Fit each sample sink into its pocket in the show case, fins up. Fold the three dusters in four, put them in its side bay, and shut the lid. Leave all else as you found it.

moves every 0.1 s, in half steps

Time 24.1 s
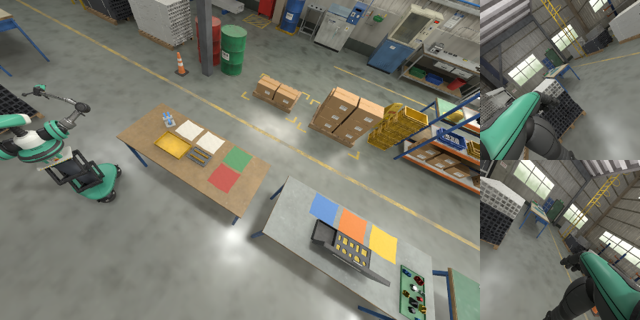C560 R039831601474591533445458573096t515488623i521606624m504606625r487607622l472604602e144831562 L000831534474591534554542428096t515512623i521394624m504394625r487393622l472396602e000835429

B545499474
B546499474
B546499474
B546499473
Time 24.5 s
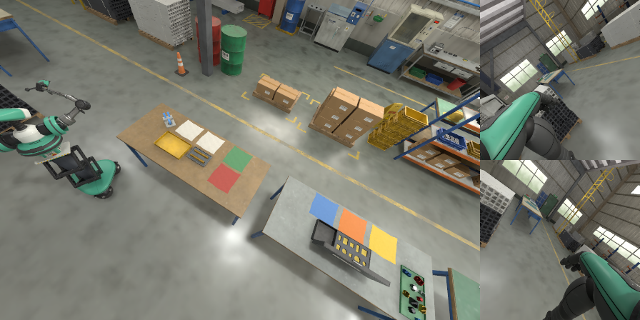C560 R039831619477591535451458577096t515488623i521606624m504606625r487607622l472604602e140831572 L000831559477591536549542424096t515512623i521394624m504394625r487393622l472396602e000835455

B546499473
B547499473
B547499474
B546499474
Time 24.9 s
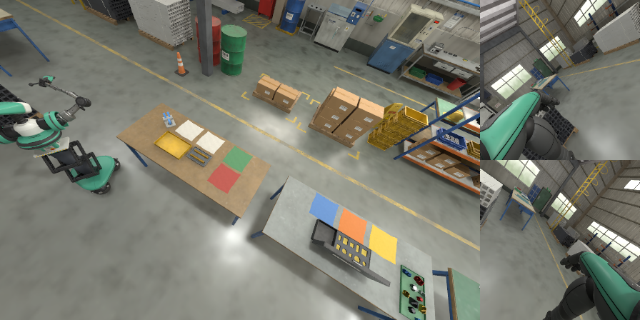C560 R040831637480591537458458580096t515488623i521606624m504606625r487607622l472604602e137831582 L000831584480591538542543420096t515512623i521394624m504394625r487393622l472396602e000835483

B546499473
B546499473
B546499474
B545499474
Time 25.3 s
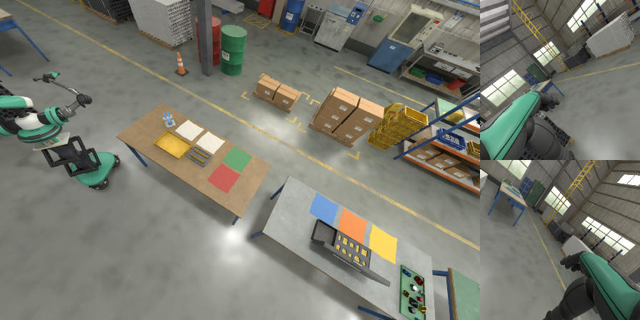C560 R042831655483591539464458583096t515488623i521606624m504606625r487607622l472604602e135831592 L000831610483591539536542417096t515512623i521394624m504394625r487393622l472396602e000835511

B545499474
B544499475
B544499475
B543499475
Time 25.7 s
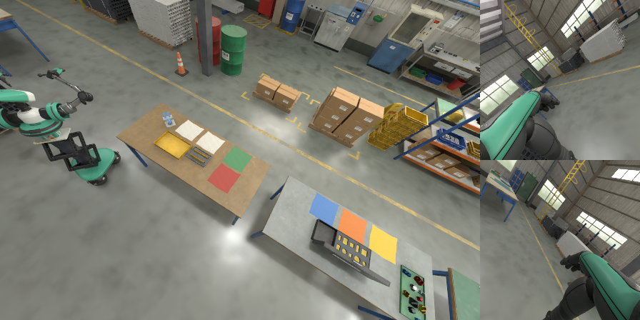C560 R046831672486591540471458586096t515488623i521606624m504606625r487607622l472604602e134831602 L000831636486591540529542414096t515512623i521394624m504394625r487393622l472396602e000835539

B543499475
B542499476
B541499477
B540499477
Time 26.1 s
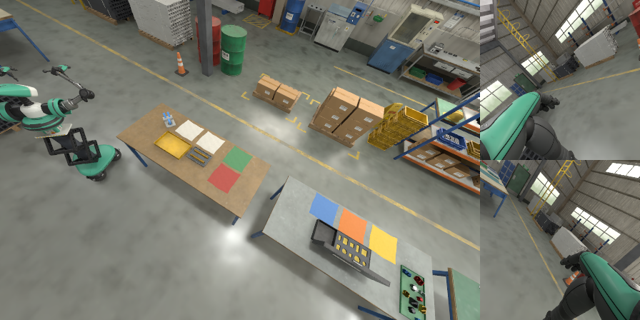C560 R051831688489591541477458588096t515488623i521606624m504606625r487607622l472604602e133831611 L000831659489591541523542412096t515512623i521394624m504394625r487393622l472396602e000835566

B539499477
B538499478
B537499479
B536499479
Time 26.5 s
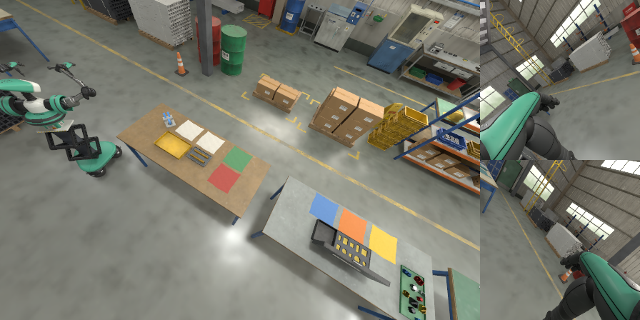C560 R056831702492591541483458589096t515488623i521606624m504606625r487607622l472604602e133831620 L000831681492591542517542411096t515512623i521394624m504394625r487393622l472396602e000835590

B535500480
B534500481
B533500482
B531499482
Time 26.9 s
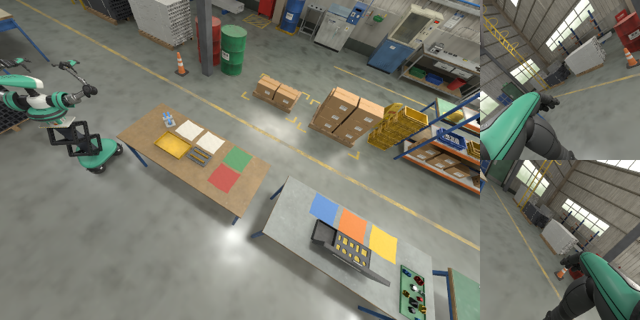C560 R062831714494591542488458590096t515488623i521606624m504606625r487607622l472604602e134831628 L000831699494591542512542410096t515512623i521394624m504394625r487393622l472396602e000835612

B530499483
B528499483
B527500484
B525500485
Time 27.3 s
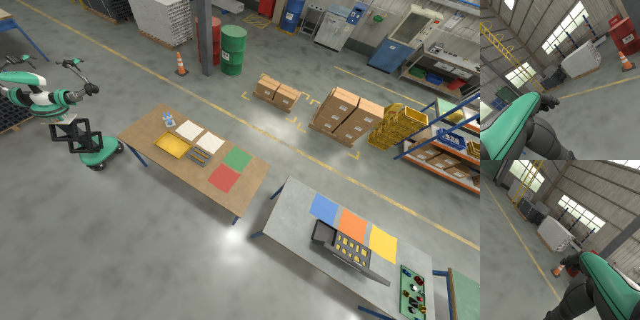C560 R068831724496591542493458590096t515488623i521606624m504606625r487607622l472604602e135831634 L000831715497591542507542410096t515512623i521394624m504394625r487393622l472396602e000835631

B524500487
B523500488
B521500488
B519500488
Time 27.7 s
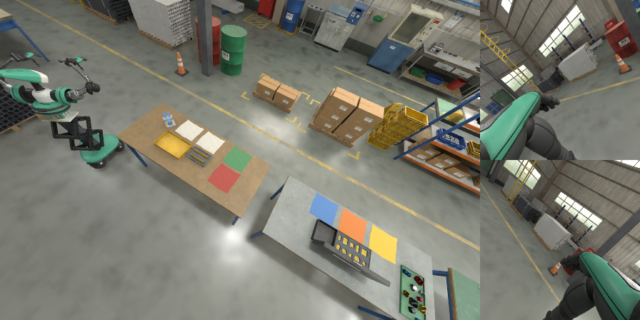C560 R071831732498591542497458591096t515488623i521606624m504606625r487607622l472604602e135831640 L000831727498591542504542410096t515512623i521394624m504394625r487393622l472396602e000835645

B517500490
B516500491
B514499492
B513499493
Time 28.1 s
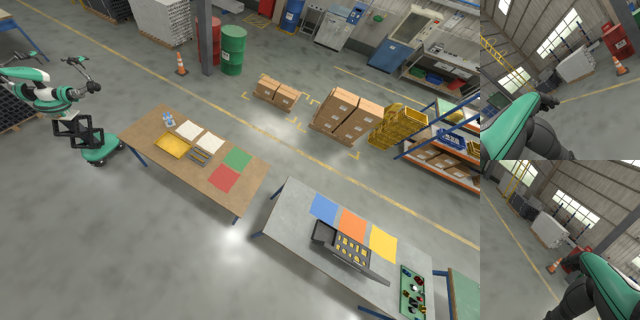C560 R075831737499591542499458591096t515488623i521606624m504606625r487607622l472604602e136831643 L000831735499591542501542409096t515512623i521394624m504394625r487393622l472396602e000835656

B511500494
B509500495
B507500496
B505500497
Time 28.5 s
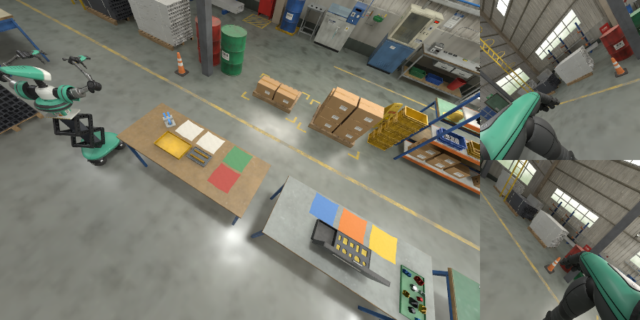C560 R077831740500591542500458591096t515488623i521606624m504606625r487607622l472604602e137831645 L000831740500591542500542409096t515512623i521394624m504394625r487393622l472396602e000835661

B503500498
B502500499
hold
B502500499
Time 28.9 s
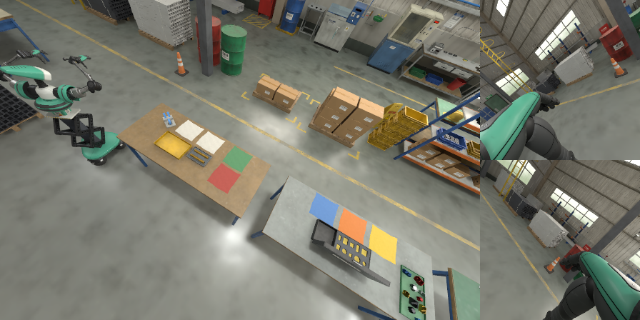C560 R078831741500591542501458591096t515488623i521606624m504606625r487607622l472604602e137831646 L000831741500591542499542409096t515512623i521394624m504394625r487393622l472396602e000835663

B503500498
B505500497
B507500496
B509500495
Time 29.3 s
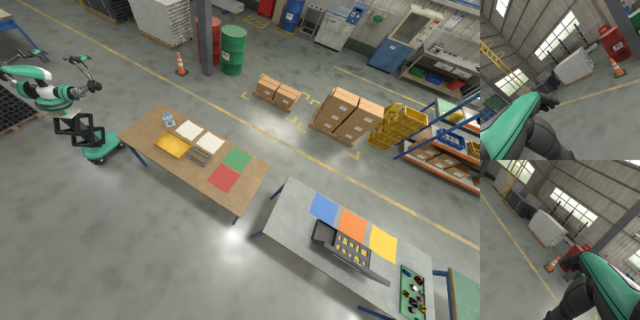C560 R079831742500591542502458591096t515488623i521606624m504606625r487607622l472604602e137831647 L000831744501590543498543410096t515512623i521394624m504394625r487393622l472396602e000835666

B511500494
B512500494
B514500493
B515500491
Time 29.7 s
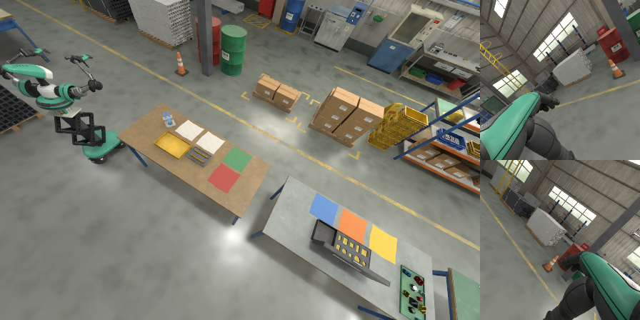C560 R081831746501591542503458591096t515488623i521606624m504606625r487607622l472604602e138831650 L000831750501591542497543410096t515512623i521394624m504394625r487393622l472396602e000835673

B517500490
B518500490
B520500489
B522500488
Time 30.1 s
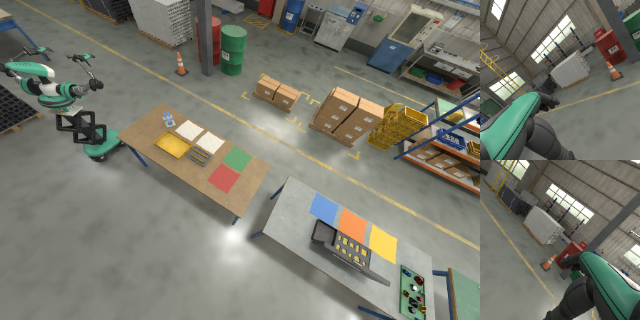C560 R085831752503591542506458590096t515488623i521606624m504606625r487607622l472604602e139831653 L000831759503591542494543410096t515512623i521394624m504394625r487393622l472396602e000835685

B523500487
B525499487
B526499486
B528500485
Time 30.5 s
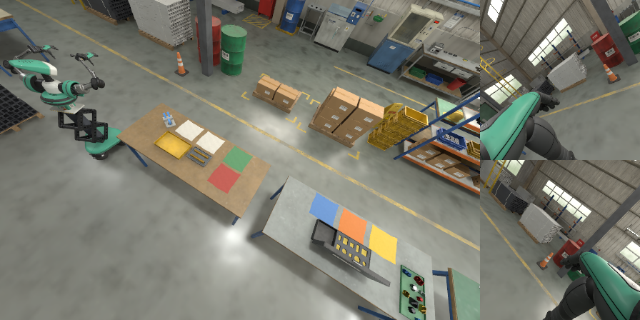C560 R091831759504591542510458590096t515488623i521606624m504606625r487607622l472604602e141831659 L000831771504591542490543410096t515512623i521394624m504394625r487393622l472396602e000835700

B529500484
B530499483
B531499483
B533500482
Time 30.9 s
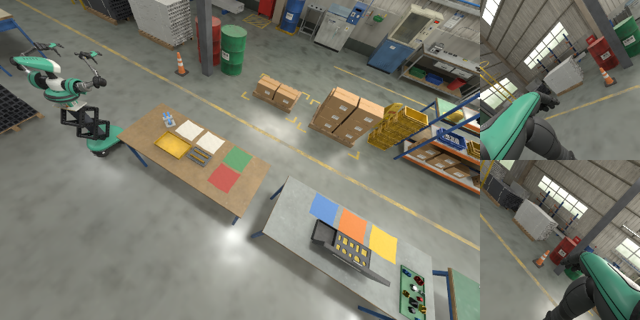C560 R098831768506591542514458590096t515488623i521606624m504606625r487607622l472604602e143831666 L000831786507591542486542411096t515512623i521394624m504394625r487393622l472396602e000835718

B534500481
B535499480
B536499480
B537499480
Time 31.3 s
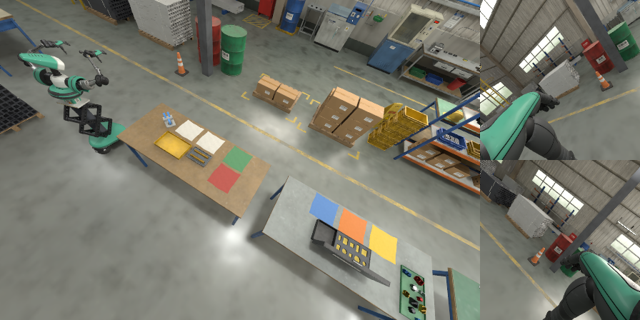C560 R107831778509591541520458589096t515488623i521606624m504606625r487607622l472604602e146831673 L000831802509591542481542412096t515512623i521394624m504394625r487393622l472396602e000835740

B538499479
B540499478
B541500478
B541500478
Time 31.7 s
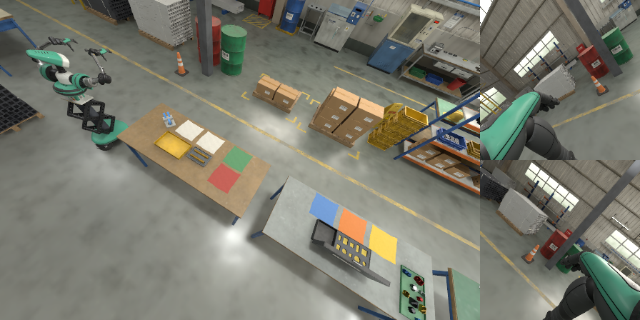C560 R119831789511591541525458587096t515488623i521606624m504606625r487607622l472604602e150831682 L011831820512591541475543413096t515512623i521394624m504394625r487393622l472396602e000835763

B541499477
B542499476
B543499476
B544499476
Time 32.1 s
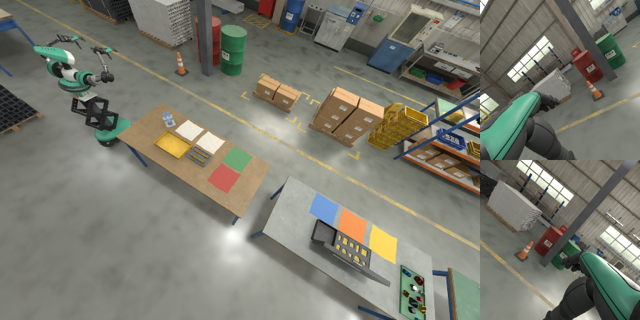C560 R131831799514591540531458585096t515488623i521606624m504606625r487607622l472604602e155831690 L026831838515590540469543415096t515512623i521394624m504394625r487393622l472396602e000835787

B545499476
B545499475
B545499475
B545499475
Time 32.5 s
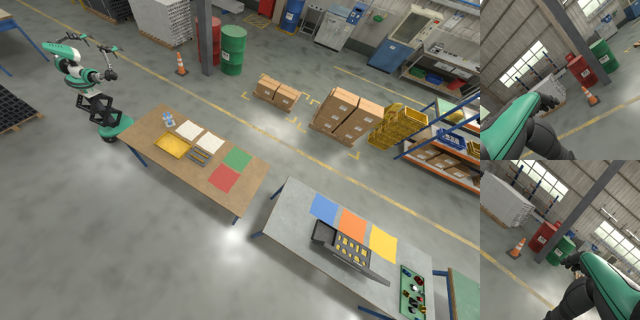C560 R145831810517591538538458583096t515488623i521606624m504606625r487607622l472604602e161831699 L043831856517591539462542418096t515512623i521394624m504394625r487393622l472396602e000835812

B546499475
B546499475
B546499475
B546499474
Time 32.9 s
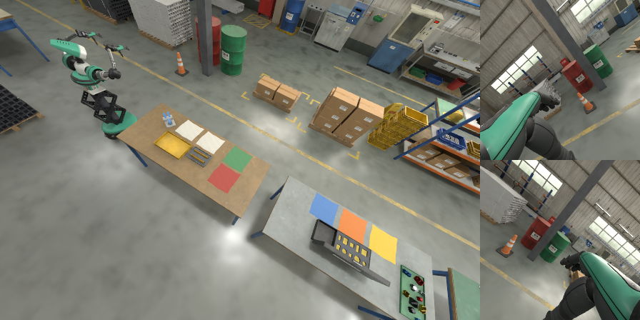C560 R161831819520591537544458579096t515488623i521606624m504606625r487607622l472604602e168831707 L062831873520591537456542421096t515512623i521394624m504394625r487393622l472396602e000835836

B547499474
B547499474
B546499475
B546499475
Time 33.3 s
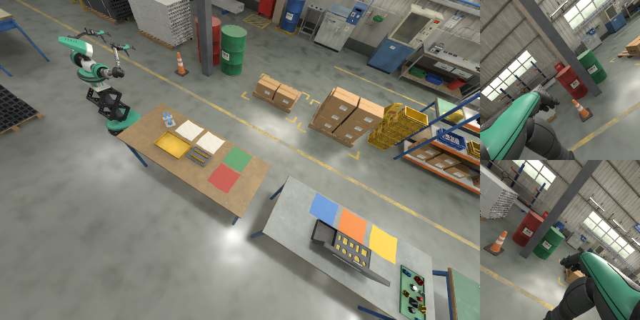C560 R177831827523591535550458576096t515488623i521606624m504606625r487607622l472604602e175831715 L083831889523591536450542424096t515512623i521394624m504394625r487393622l472396602e000835860

B546499475
B546499475
B545499475
B545498475
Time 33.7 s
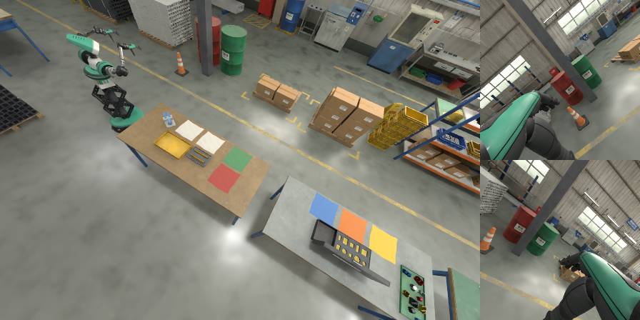C560 R193831834526591534555458572096t515488623i521606624m504606625r487607622l472604602e183831723 L104831903526591534445542428096t515512623i521394624m504394625r487393622l472396602e002835881

B544498475
B544499476
B543500476
B542499477
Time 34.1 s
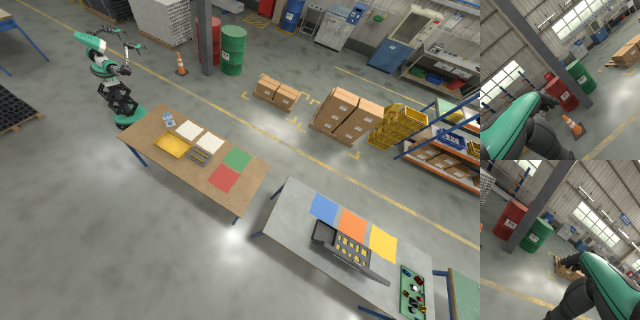C560 R210831839528591532561458567096t515488623i521606624m504606625r487607622l472604602e192831729 L126831914528591532440542433096t515512623i521394624m504394625r487393622l472396602e023835901

B542499477
B541499478
B540499478
B539499478
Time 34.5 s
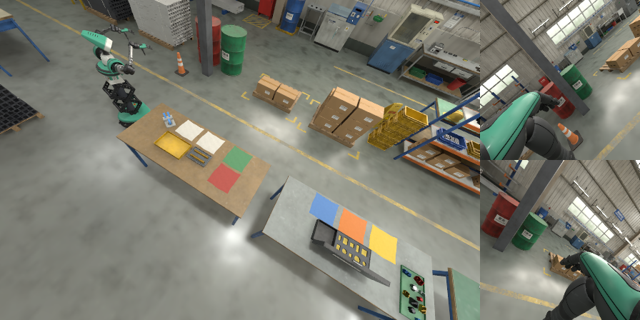C560 R225831843530591530565458563096t515488623i521606624m504606625r487607622l472604602e200831734 L147831924530591530435542437096t515512623i521394624m504394625r487393622l472396602e043835917

B539500479
B537500480
B536499480
B535499480
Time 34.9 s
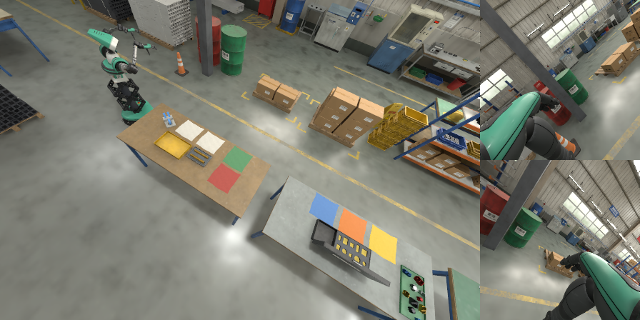C560 R240831846532591528569458559096t515488623i521606624m504606625r487607622l472604602e207831739 L166831931532591528431542441096t515512623i521394624m504394625r487393622l472396602e062835931

B534499481
B533499482
B532500483
B530500483
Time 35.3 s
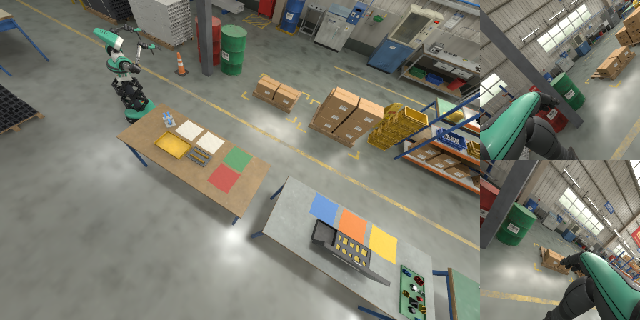C560 R253831847533591526572458555096t515488623i521606624m504606625r487607622l472604602e214831742 L184831936534591526428542445096t515512623i521394624m504394625r487393622l472396602e080835942

B529500484
B528499485
B526500486
B524500486
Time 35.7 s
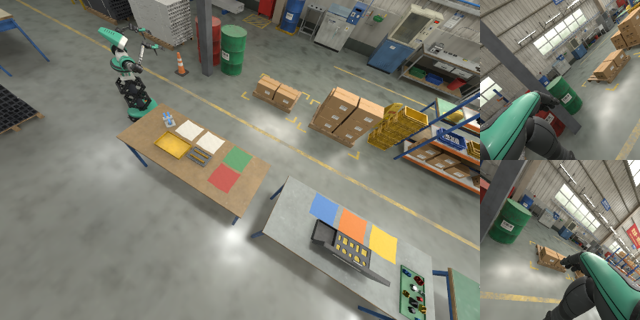C560 R264831848534591524575458552096t515488623i521606624m504606625r487607622l472604602e220831745 L199831940535591524426542448096t515512623i521394624m504394625r487393622l472396602e095835951

B523500487
B522499488
B520500489
B519500490
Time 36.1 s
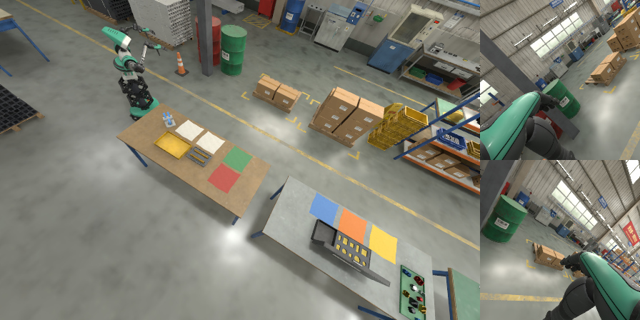C560 R272831848535591523576458549096t515488623i521606624m504606625r487607622l472604602e225831747 L211831943536591523424542451096t515512623i521394624m504394625r487393622l472396602e108835957

B517500491
B515500492
B513500492
B512500493
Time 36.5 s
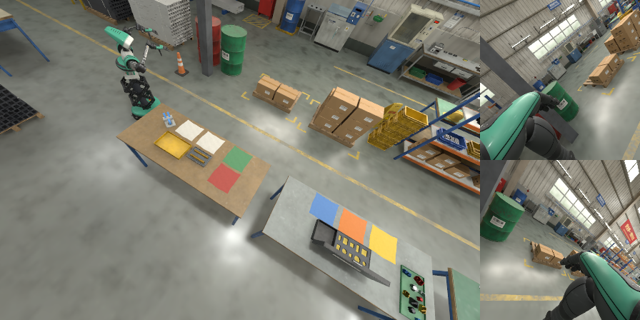C560 R278831849536591522578458547096t515488623i521606624m504606625r487607622l472604602e228831748 L219831944536591522423542453096t515512623i521394624m504394625r487393622l472396602e117835962

B511500494
B509500495
B507500496
B505500498
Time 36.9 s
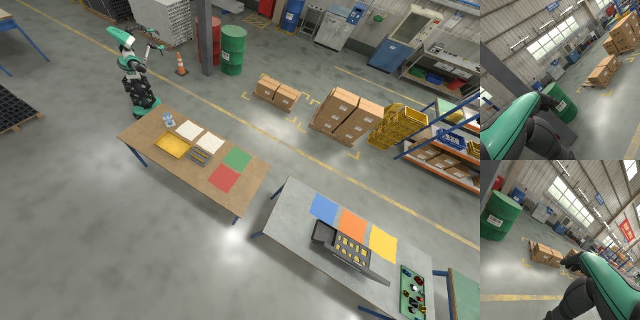C560 R282831848536591521578458546096t515488623i521606624m504606625r487607622l472604602e230831749 L225831945536591521422542454096t515512623i521394624m504394625r487393622l472396602e122835964

B503500498
hold
B501500499
B502500500
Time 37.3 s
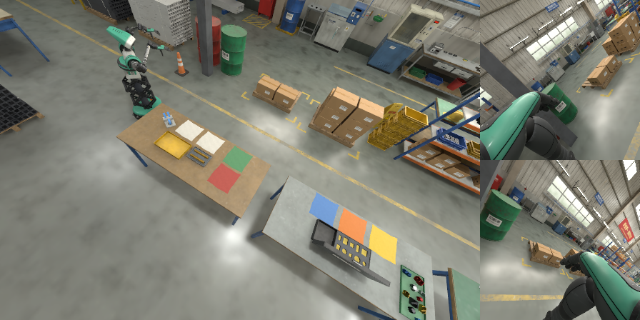C560 R282831848536591521579458545096t515488623i521606624m504606625r487607622l472604602e231831749 L226831945537591521422542455096t515512623i521394624m504394625r487393622l472396602e123835964

B504500498
B506500497
B507500496
B508500495
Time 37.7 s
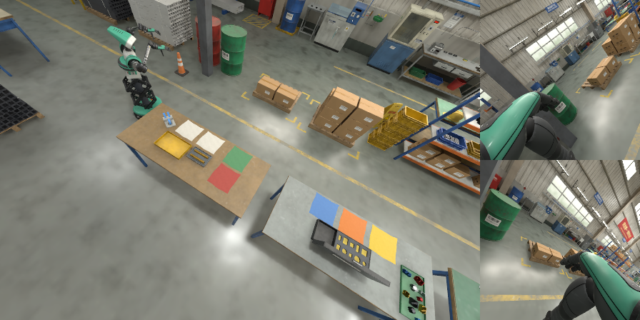C560 R284831848536591521579458545096t515488623i521606624m504606625r487607622l472604602e232831749 L229831946537591521421542455096t515512623i521394624m504394625r487393622l472396602e126835966

B510500494
B512500493
B514499492
B516499491
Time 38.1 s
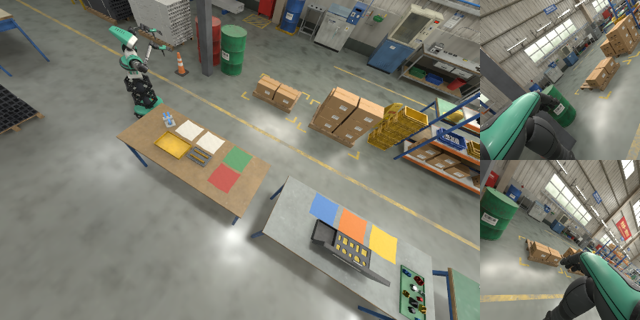C560 R289831848537591520580458543096t515488623i521606624m504606625r487607622l472604602e234831750 L235831946537590520420543457096t515512623i521394624m504394625r487393622l472396602e133835968

B517500491
B518500490
B520500488
B522500487
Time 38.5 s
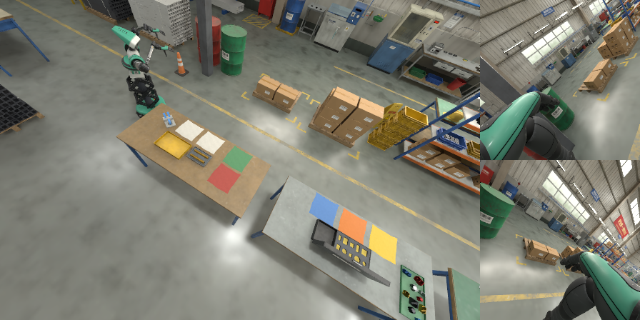C560 R296831847538591519581458541096t515488623i521606624m504606625r487607622l472604602e239831751 L245831947538590519419543459096t515512623i521394624m504394625r487393622l472396602e144835973

B524500487
B525500486
B526500485
B527499484
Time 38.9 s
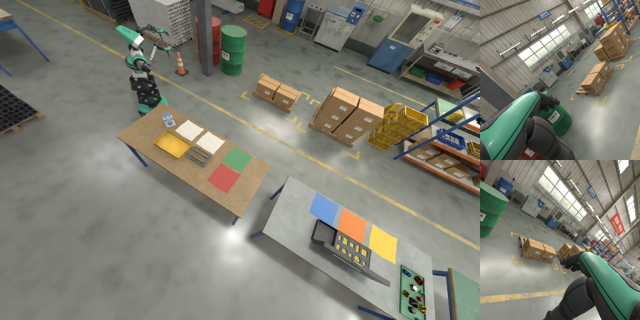C560 R304831846538591518583458538096t515488623i521606624m504606625r487607622l472604602e244831752 L257831948539591518418542462096t515512623i521394624m504394625r487393622l472396602e159835978

B529499483
B530499483
B532500482
B533500481
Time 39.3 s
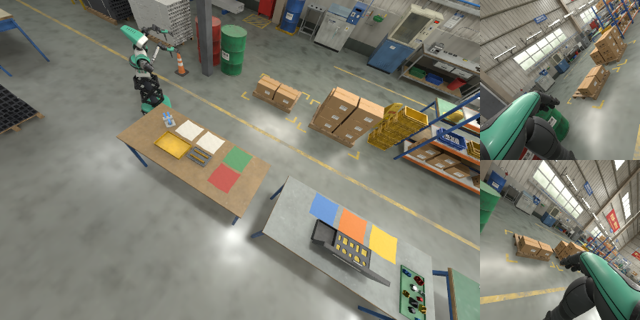C560 R317831843539591516585458533096t515488623i521606624m504606625r487607622l472604602e251831753 L276831948540591516416543467096t515512623i521394624m504394625r487393622l472396602e178835983

B534500480
B535499480
B537499479
B538499479
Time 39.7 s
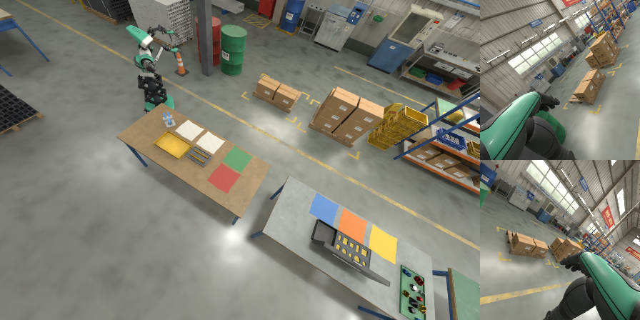C560 R330831840540591513586458528096t515488623i521606624m504606625r487607622l472604602e259831754 L296831947541590513414543472096t515512623i521394624m504394625r487393622l472396602e200835988

B538499478
B539499478
B540499477
B541499476
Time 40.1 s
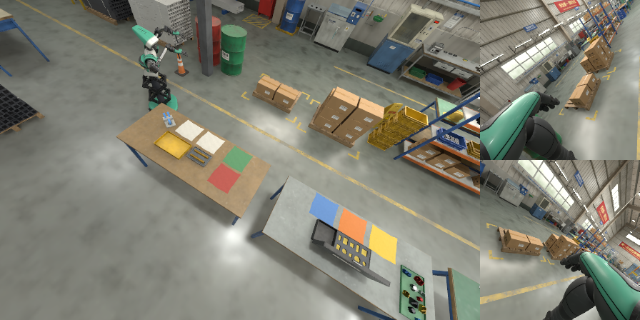C560 R345831836541591510588458522096t515488623i521606624m504606625r487607622l472604602e268831754 L318831945541591510412543478096t515512623i521394624m504394625r487393622l472396602e225835992

B542499476
B543499476
B543499475
B544499475
